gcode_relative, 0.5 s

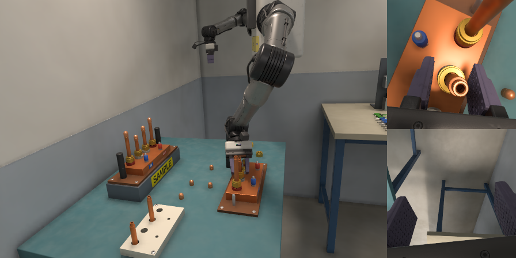R 308 -399 413, 0 0 -100, 0 -100 0, 94. L 218 470 77, 1 64 -77, 100 -2 0, 41. Base. Camera 291 1345 519, 9 -95 -30, -99 -7 -8

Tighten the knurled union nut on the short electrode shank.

T2 G91 G1 X-0.4 Y-0.2 Z-0.2 A0.0 B0.2 C62.2 S20.6
